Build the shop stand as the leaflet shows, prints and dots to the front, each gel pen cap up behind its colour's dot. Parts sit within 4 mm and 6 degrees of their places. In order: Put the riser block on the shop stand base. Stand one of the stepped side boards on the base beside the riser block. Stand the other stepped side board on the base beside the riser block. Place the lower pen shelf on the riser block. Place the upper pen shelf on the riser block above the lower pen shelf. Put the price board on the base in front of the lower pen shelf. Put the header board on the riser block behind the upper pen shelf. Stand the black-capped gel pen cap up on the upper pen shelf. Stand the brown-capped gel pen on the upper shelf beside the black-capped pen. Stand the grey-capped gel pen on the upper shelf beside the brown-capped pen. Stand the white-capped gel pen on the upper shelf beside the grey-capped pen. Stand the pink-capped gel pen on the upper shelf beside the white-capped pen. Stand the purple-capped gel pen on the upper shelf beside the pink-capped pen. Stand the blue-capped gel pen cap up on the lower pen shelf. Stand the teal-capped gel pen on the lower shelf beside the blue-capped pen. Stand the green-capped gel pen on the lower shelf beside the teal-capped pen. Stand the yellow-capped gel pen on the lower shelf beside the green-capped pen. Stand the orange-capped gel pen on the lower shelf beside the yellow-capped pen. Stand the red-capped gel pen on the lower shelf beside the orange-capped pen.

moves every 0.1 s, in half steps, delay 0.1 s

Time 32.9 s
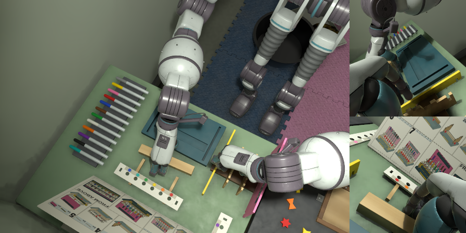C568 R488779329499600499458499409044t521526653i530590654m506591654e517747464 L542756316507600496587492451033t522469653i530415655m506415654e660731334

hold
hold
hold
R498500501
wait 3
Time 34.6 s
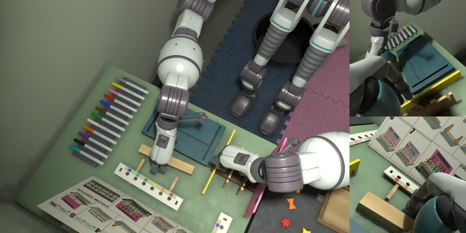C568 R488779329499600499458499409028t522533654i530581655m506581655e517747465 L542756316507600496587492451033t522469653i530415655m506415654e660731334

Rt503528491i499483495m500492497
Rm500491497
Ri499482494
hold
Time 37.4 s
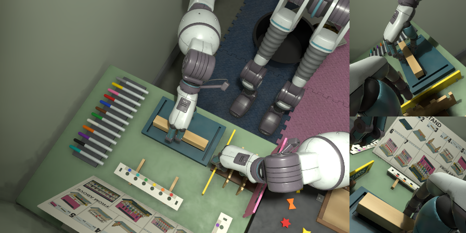C568 R500771351490599488453485413024t522536653i529580654m506580654e528752492 L542756316507600496587492451033t522469653i530415655m506415654e660731334

R500512500
R503508497
hold
R506500498
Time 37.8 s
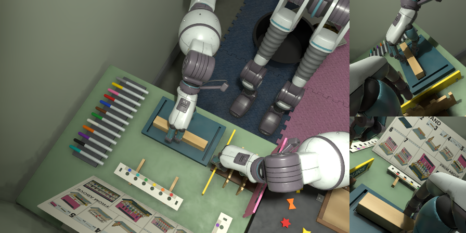C568 R500773352490599487453484413024t522536653i529580654m506580654e529752493 L542756316507600496587492451033t522469653i530415655m506415654e660731334

R504500499
R502502499498500499500
R499504502497500497500
R501504504
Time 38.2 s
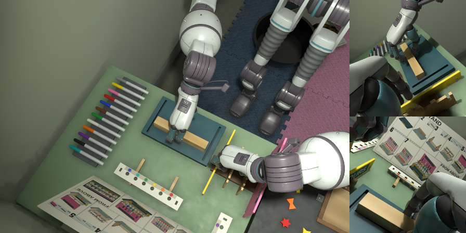C568 R501773351490599486452483414024t521536653i529580654m506580654e530753493 L542756316507600496587491451033t522469653i530415655m506415654e660731334

R502500506
R502498506
R501500502504500499500
R498502499511498495500
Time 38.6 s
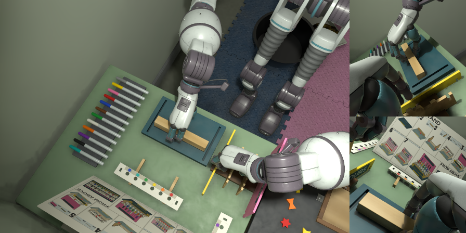C568 R501774352491599485452483414024t522536653i529580654m506580654e530752494 L542756316507600496587492451033t522469653i530415655m506415654e661731334

R497504495514498492500
R496504493516500490500
R497504495513500493500
R497502497509500495500
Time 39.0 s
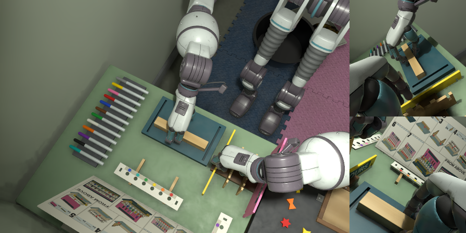C568 R501775352496600493452492413024t522536653i529580654m506580654e527752489 L542756316507600496587491451033t522469653i530415655m506415654e660731334

R499502498
hold
hold
hold
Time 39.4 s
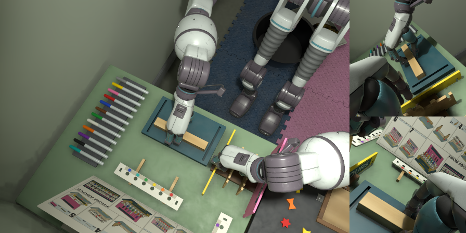C568 R500775351498600497452497413024t522536653i529580654m506580654e526752486 L542756316507600496587491451033t522469653i530415655m506415654e660731334

R500500500t501513497i500491498m500495499 L497512503496500493500t500497500i500504500m500504500
Rt501500500i500499500m500499500 L495524505492500486500t500495500i500506500m500505500
Rt500499500i500501500m500501500 L493532506493500487500t500495500i500506500m500505500
L495530503t500496500i500506500m500505500
Rt500500499i500501500m500501500 L498524501499500498500t500496500i500506500m500505500
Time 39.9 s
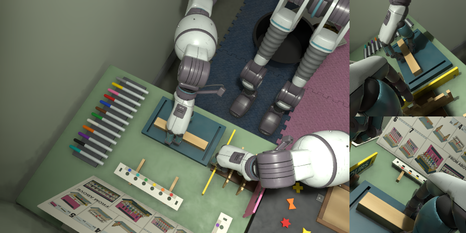C568 R500775351498600497452497412027t522534653i529581655m506581655e526752486 L542759317513599493586485451025t522465653i530420655m506419655e658730333

Ri500501500m500501500 L502516499t500496500i500506500m500505500
Rt500496500i500505500m500505500 Lt499496500i500506500m500505500
Rt500491501i500509500m500509500 Lt499495500i500506500m500505500
Rt500490501i500510500m500509500 Lt500495500i500506500m500505500
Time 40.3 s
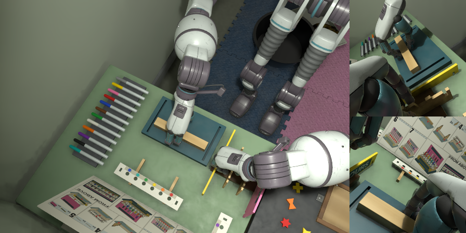C568 R501775351498600497452497412031t522532652i529584655m506584654e526752486 L542763317515599492586483452012t522460653i530428655m506426655e658731334

R500498500i501506500m500506500 Lt500495500i500506500m500505500
R500488500t500497500 Lt500499500i500502500m500505500
R500474500 Lt500498499i500504498m500500499
R498458501 L499502498t501493498i500506498m500500499
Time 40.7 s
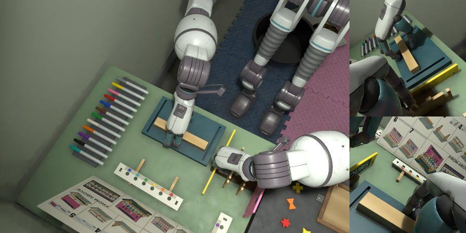C568 R501775351498600497452497412049t522523653i530593655m506593654e525752486 L542763317515599492586483452004t521457654i530432656m506431655e658731334

R497446505501502498500 Lt501488496i500508497m500501498
R495434520498504492500 Lt501486496i499510497m500503499
R491430537496508486500 Lt501487496
R485428560493514481500
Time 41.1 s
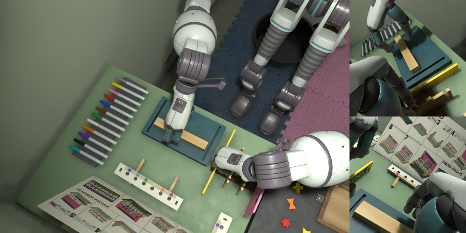C568 R500766352499600497451497413050t522523653i530593655m506593654e523751485 L542763317515599492586483452002t521456653i530433655m506432654e658731334

R481428575492518477500
R475446594490520472500
R471468603490520470500
R467494608487520468500
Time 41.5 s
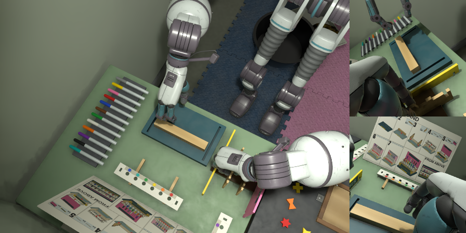C568 R497750367514598489441500419050t522523653i530593655m506593654e524750495 L542763317515599492586483452002t521456653i529434655m506432654e658731334

R465512609487520468500
R468536604487520468500
R471556595490520472500
R477568578492516477500e578498566
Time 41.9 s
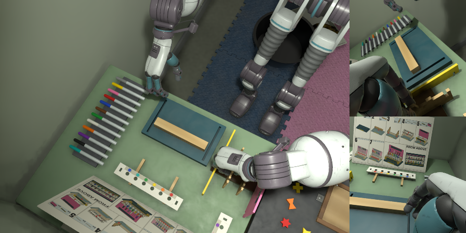C568 R492751388533592477431506428050t522523653i530593655m506593654e534748515 L542763317515599492586483452002t521456653i529434655m506432654e658731334

R483566560493512483500
R488556540494508487500
R493544527498506492500
R495524514
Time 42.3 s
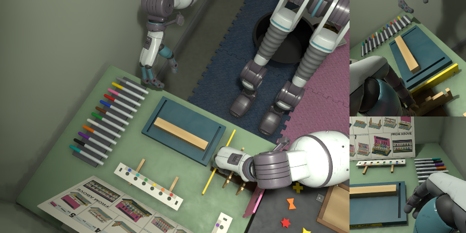C568 R489763400542585469426512433050t522523653i530593655m506593654e547748526 L542763317515599492586483452002t521456653i529434656m506432654e658731334

R499510504
R500500500500500500500
hold
hold
L500488500
